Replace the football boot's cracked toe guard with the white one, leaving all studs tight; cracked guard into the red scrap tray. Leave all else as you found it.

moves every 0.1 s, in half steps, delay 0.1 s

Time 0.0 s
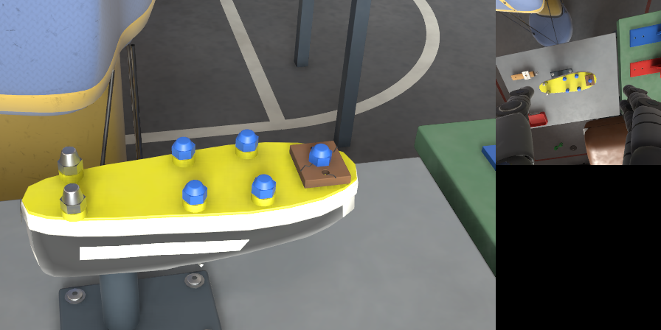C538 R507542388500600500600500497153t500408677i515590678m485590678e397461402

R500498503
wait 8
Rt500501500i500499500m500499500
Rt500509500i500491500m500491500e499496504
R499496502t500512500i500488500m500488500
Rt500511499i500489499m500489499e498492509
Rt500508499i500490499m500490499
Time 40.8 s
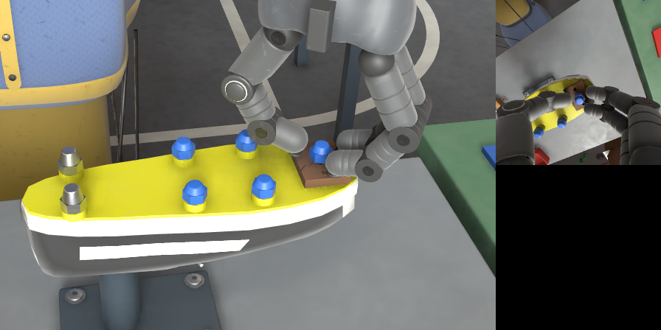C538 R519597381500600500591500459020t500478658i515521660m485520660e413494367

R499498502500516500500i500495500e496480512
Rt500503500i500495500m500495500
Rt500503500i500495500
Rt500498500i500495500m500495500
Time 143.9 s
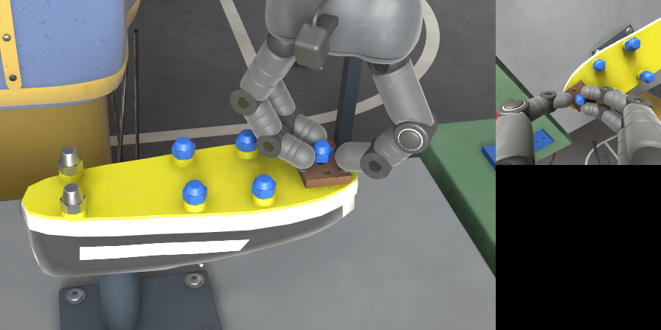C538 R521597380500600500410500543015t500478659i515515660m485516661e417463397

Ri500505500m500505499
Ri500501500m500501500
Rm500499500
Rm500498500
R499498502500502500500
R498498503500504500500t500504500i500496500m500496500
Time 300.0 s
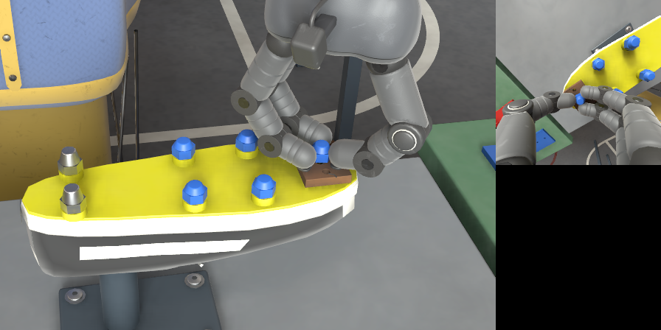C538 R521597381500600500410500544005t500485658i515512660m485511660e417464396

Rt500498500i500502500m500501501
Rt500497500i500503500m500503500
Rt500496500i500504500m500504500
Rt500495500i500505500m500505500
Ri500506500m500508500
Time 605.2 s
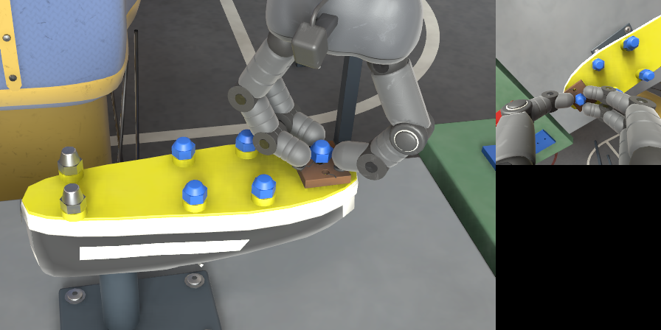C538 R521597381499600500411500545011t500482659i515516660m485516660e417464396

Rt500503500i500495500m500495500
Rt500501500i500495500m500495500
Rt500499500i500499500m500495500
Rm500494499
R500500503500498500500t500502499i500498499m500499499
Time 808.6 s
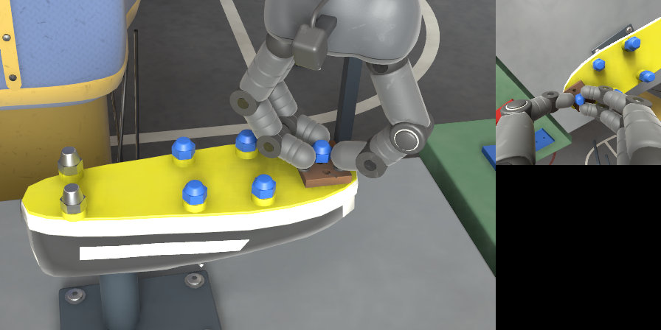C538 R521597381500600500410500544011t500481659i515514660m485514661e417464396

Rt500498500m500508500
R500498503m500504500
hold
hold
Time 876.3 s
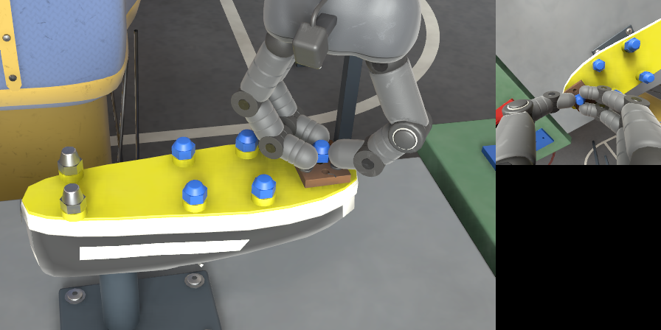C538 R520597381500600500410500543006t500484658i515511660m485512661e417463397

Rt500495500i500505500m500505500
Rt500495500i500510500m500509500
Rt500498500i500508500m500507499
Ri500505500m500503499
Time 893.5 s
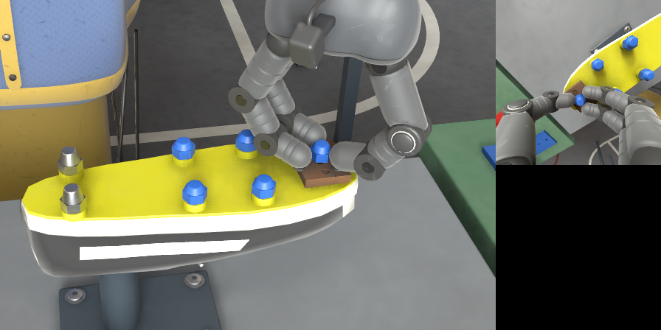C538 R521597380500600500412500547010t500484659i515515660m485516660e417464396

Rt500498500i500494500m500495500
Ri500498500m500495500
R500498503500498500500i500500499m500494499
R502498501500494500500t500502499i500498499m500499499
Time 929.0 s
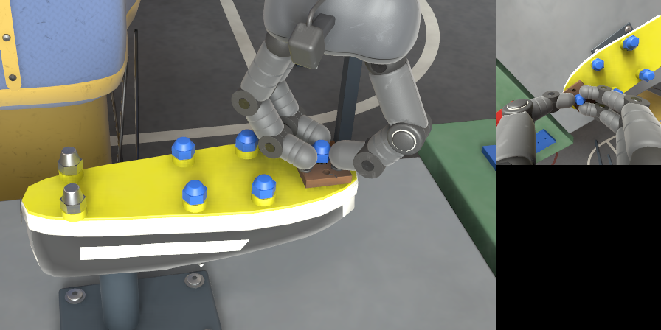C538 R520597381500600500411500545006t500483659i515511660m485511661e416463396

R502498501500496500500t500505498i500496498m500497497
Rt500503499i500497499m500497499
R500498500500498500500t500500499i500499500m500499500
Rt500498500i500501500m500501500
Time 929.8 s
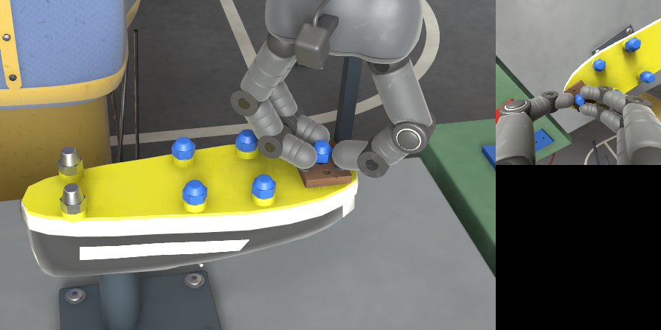C538 R521597380500600500410500543012t500480658i515514660m485514661e417463397

Ri500506500m500509499
Rm500505499
Rt500500501m500501500
Rm500498500
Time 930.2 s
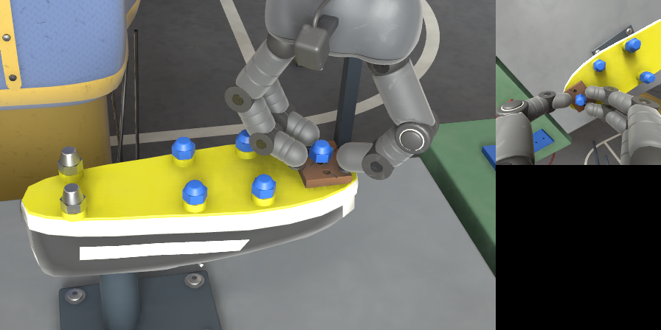C538 R521597380500600500410500543021t500478658i515520660m485522660e417463397

hold
R499498504500502500500
R499498504500504500500t500504500i500496500m500496500
R499498504498504499500t500505500i500495500m500495500
Ri500495500m500495500
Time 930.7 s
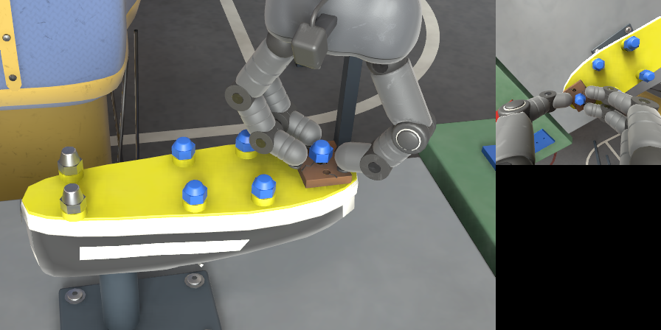C538 R521597381500600500411500545015t500481659i515518660m485518660e417463397

Rt500504500i500495500m500495500
Rt500503500i500495500m500495500
Rt500500499i500495500m500495500
Rt500498499i500495500m500495500
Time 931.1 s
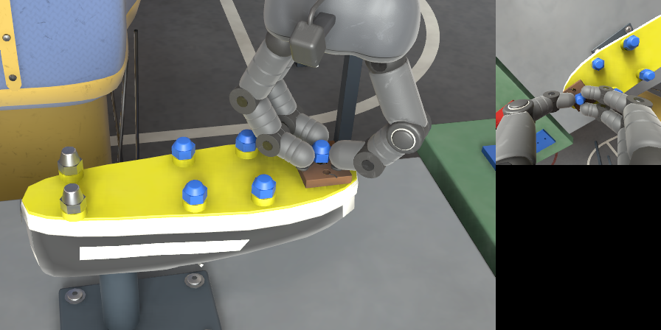C538 R521597381500600499411501545006t500483659i515512660m485512660e417463397

Ri500501500m500495500
Rt500501500i500499500m500500499
R502498501500498500500t500503499i500498498m500499498
R502498501500496500500t500504498i500496498
R499498502500496500500t500502499i500498499m500499499
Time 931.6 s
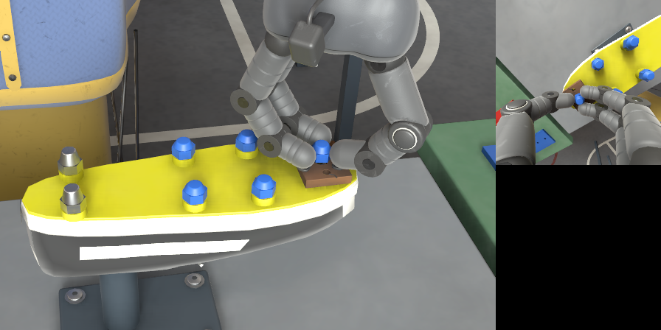C538 R520597381500600499410501544006t500483658i515512660m485511660e417463397

R499496502t500499500i500499500m500499500
Rt500498501i500501501m500501501
Rt500497500i500503500m500502500
Rt500496500i500504500m500504500
Rt500495500i500505500m500505500
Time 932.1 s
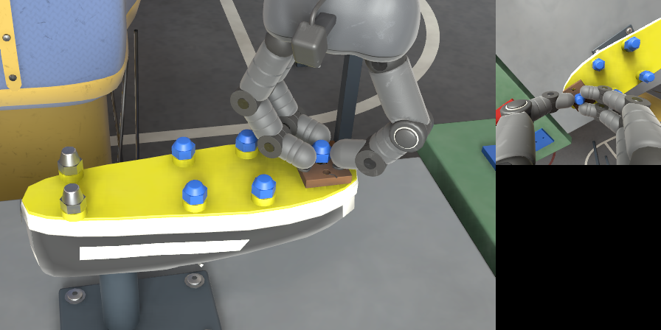C538 R521597381500600500410501543009t500481658i515513661m485512660e416463397

Ri500507500m500509500
Rt500499500m500507500
Rm500504500
hold
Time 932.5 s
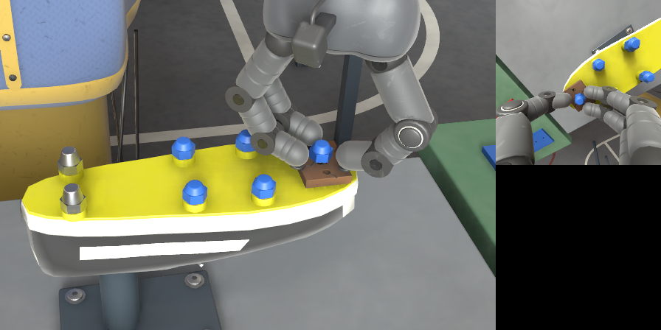C538 R520597381500600500410501543019t500478658i515519661m485519660e416463397

hold
R502498501500502500500
R502500501500504500500t500505500i500495499m500496500
R500500503500504500500t500506500m500495500
Ri500495500m500495500
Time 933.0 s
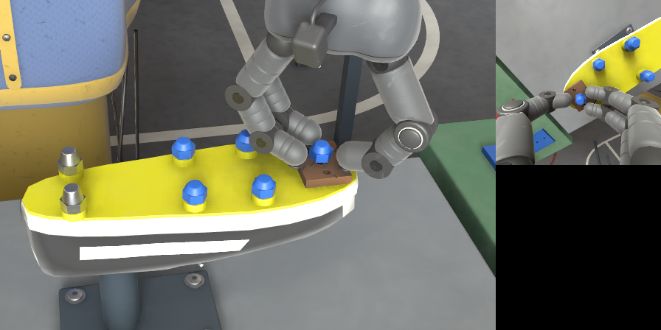C538 R521597381500600500410500544019t500479658i515520660m485520660e417463397

Rt500504500i500495500m500495500
Ri500495500m500495500
Rt500498500i500495500m500495500
R499498502i500499500m500495500
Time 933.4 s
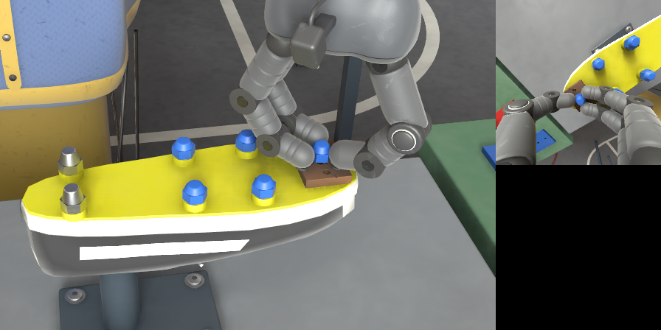C538 R521597381500600500411500545007t500484659i515513660m485514660e417463396

Ri500501500m500495500
Rt500501500i500499499m500499499
Rt500504499i500497499m500499498
R502498501500498500500t500505498i500495498m500497497
Ri500496499
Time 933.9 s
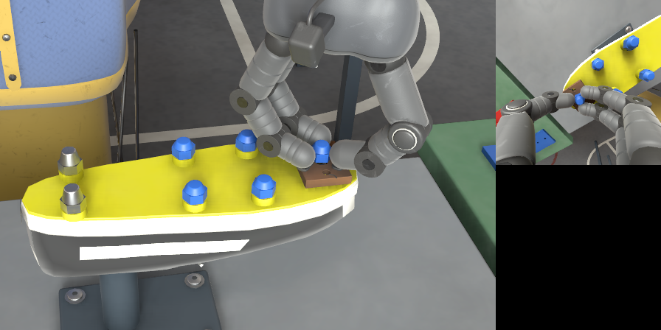C538 R520597381500600500411501545006t500483658i515512660m485511660e416463396

R500498503500496500500t500503499m500497499
Rt500501500i500499500m500498500
Rt500499500i500501500m500501500
Rt500498500i500502500m500502500
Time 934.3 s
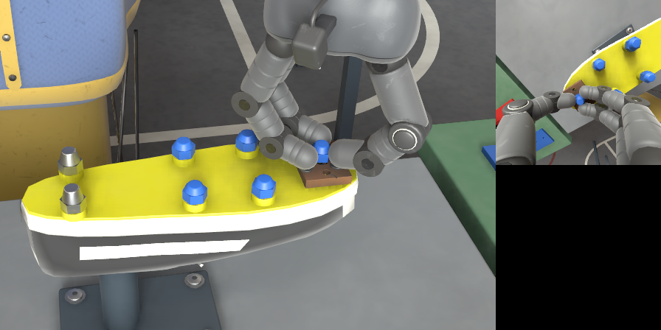C538 R521597381500600500410500543004t500485658i515511660m485511660e417463397

Rt500497500i500503500m500503500
Rt500496500i500504500m500504500
R499498502t500495500i500508500m500509500
Rt500497500i500508500
Ri500505500m500505500
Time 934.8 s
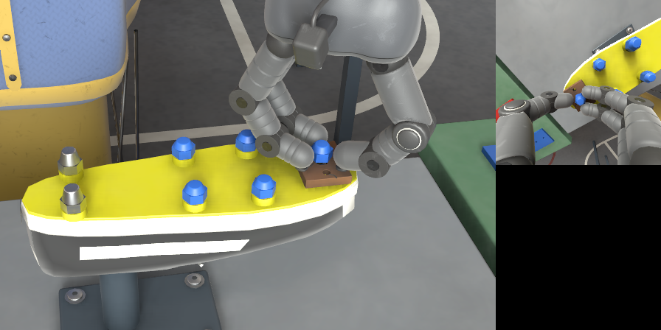C538 R521597381500600500410500543014t500480658i515516660m485516660e417463397

hold
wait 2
R502496501500502500500
R500496500500504500500t500506500i500496500m500496500
R499498502500504500500i500495500m500495500
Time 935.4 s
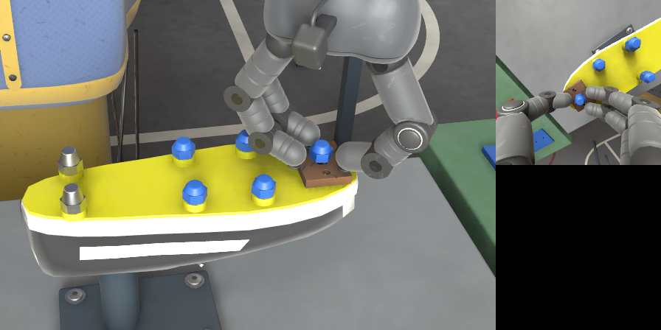C538 R521597381500600500410500543020t500478658i515521660m485521660e417463397

Rt500505500i500495500m500495500
Rt500503500i500495500m500495500
Rt500503500i500495500m500495500
Rt500498500i500495500m500495500
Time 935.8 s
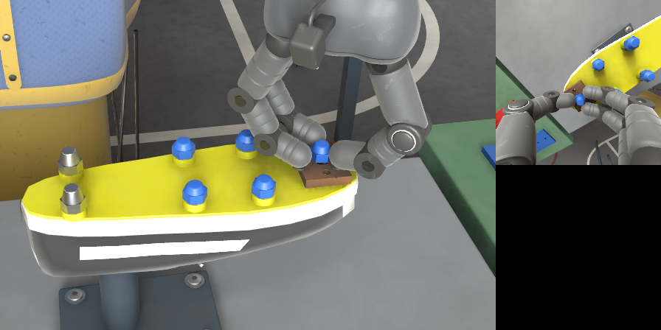C538 R521597380500600500411500545009t500484658i515515660m485515660e416464396

Rt500497500i500495500m500494500
Ri500498500m500494500
Rt500501500i500499499m500499499
R502498501500498500500t500503499i500498499m500498498
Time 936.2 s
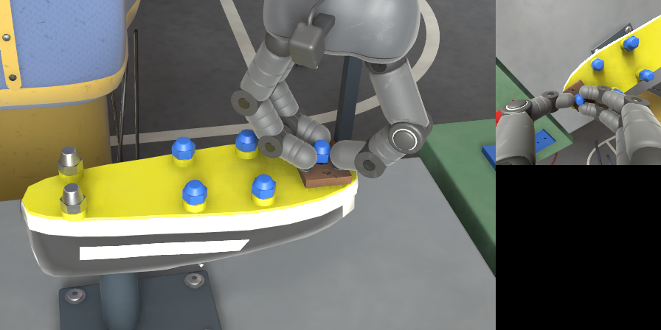C538 R520597381500600500411500545007t500482659i515511661m485511661e416464396

R502498501500496500500t500505498i500497498m500497497
R502498501499496502500m500497498
Rt500500499i500499500m500499500
Rt500497501i500501501m500501501
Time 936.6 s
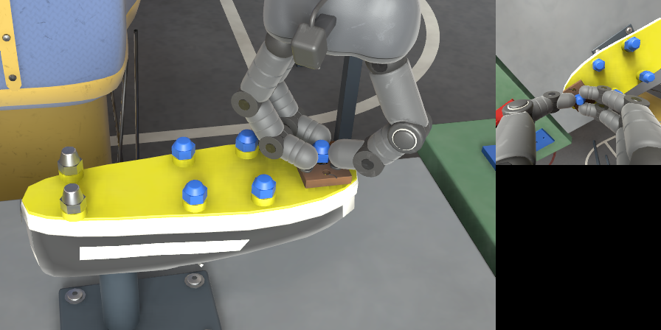C538 R521597381500600500410500543004t500484658i515510660m485511660e417463397

Rt500496500i500503500m500502500
Rt500495501i500504500m500504500
Rt500495501i500505500m500505500
Rt500496500i500509499m500509499
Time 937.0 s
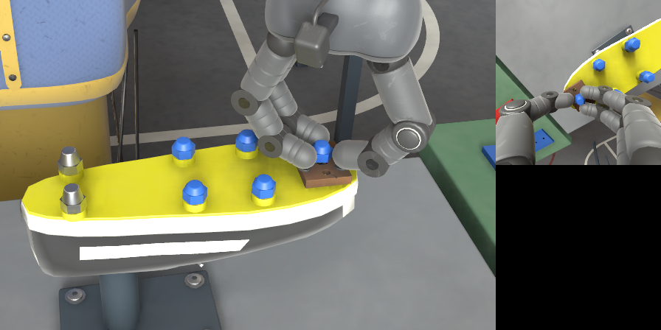C538 R521597381500600500410500543012t500480659i515514660m485514661e417463397

Rt500499500i500507500m500509499
Ri500504500m500505500
Rm500501500
Rm500498500
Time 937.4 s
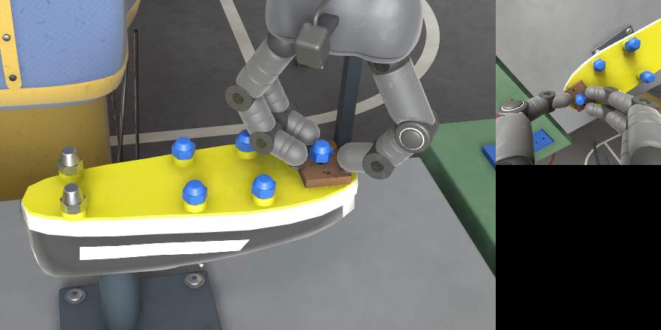C538 R521597381500600500410500543021t500478659i515521660m485522660e417463397

hold
R499498502500502500500
R498498503500504500500t500504500i500496500m500496500
Rt500505500i500495500m500495500
Ri500495500m500495500
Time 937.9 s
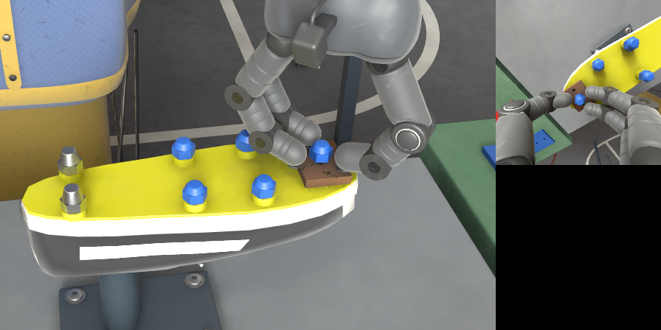C538 R520597381500600500410500545017t500480659i515519660m485519660e417463397

Rt500504500i500495500m500495500
Rt500503500i500495500m500495500
Rt500499500i500495500m500495500
Ri500495500m500495500
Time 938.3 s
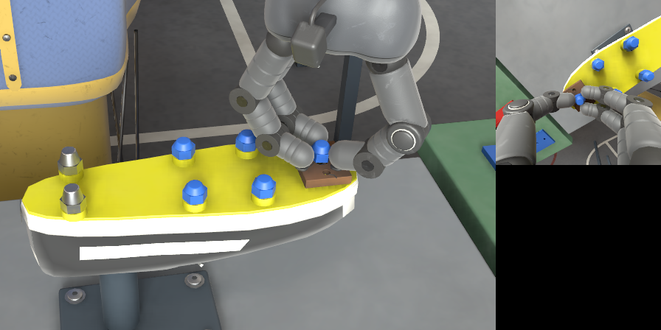C538 R520597381500600500410500545007t500484659i515512660m485513660e417463397

Ri500495500m500494500
Rt500501499i500499499m500499499
R502498501500498500500t500504498i500499498m500499498
Rt500506497i500498497m500498497
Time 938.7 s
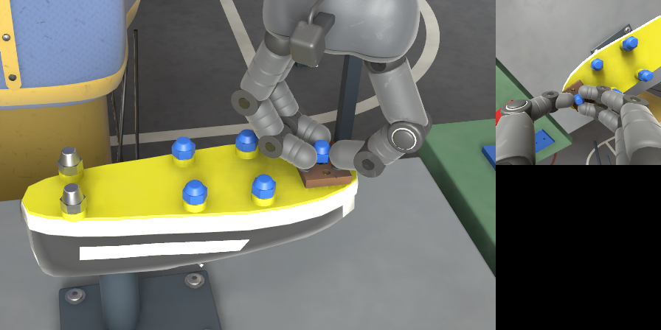C538 R520597381500600500410500544006t500482659i515510660m485511661e417463397

R502498501500496500500t500504498i500498498m500497498
Rt500499500i500499500m500499500
Rt500497501i500501501m500500501
Rt500496501i500502501m500502501
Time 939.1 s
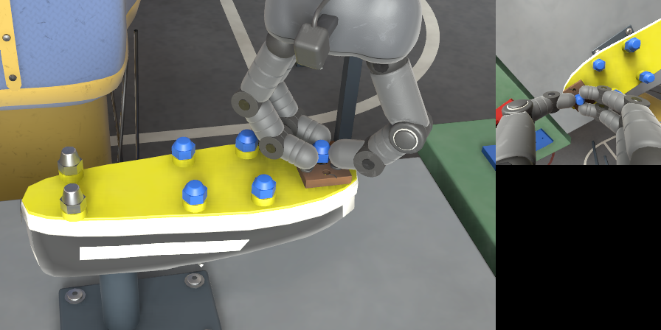C538 R520597381500600500409500542005t500484658i515511660m485511660e417463397

Rt500495500i500503500m500503500
Rt500495500i500505500m500505500
Rt500496500i500510500m500510499
Rt500499500m500509499
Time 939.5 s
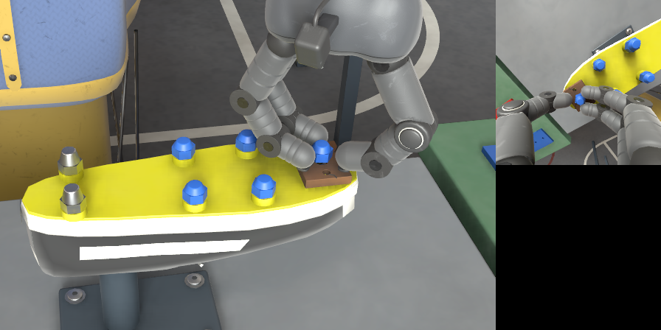C538 R521597381500600500409500542017t500477659i515516660m485517660e417463397

Ri500505500m500505500
Ri500501500m500501500
Rm500499500
hold
R499498502500504500500
R499498502500506500500t500504500i500495500m500496500
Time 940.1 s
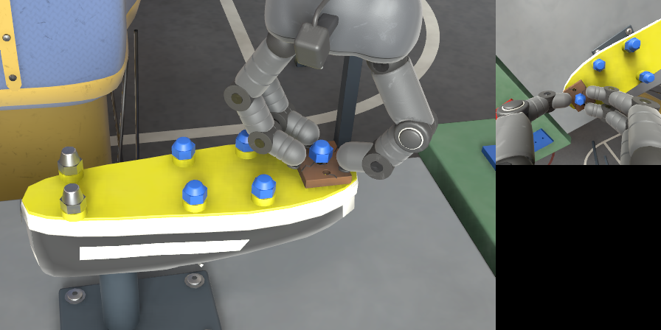C538 R521597381500600500409500542021t500478658i515521660m485521660e417463397

Rt500505500m500495500
R500498503500502500500i500495500m500495500
Rt500503500i500494500m500495500
Rt500503500i500495500m500495500
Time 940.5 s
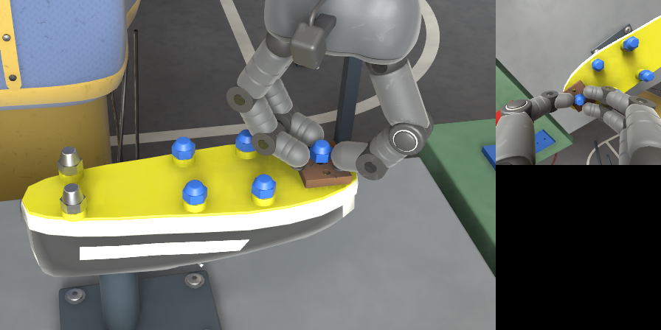C538 R520597381500600500411500545012t500482658i515516660m485516660e417464396

Rt500503500i500494500m500495500
Rt500504500i500494500m500495500
Rt500499500i500499500m500495500
R499498502498498499500i500500499m500494499
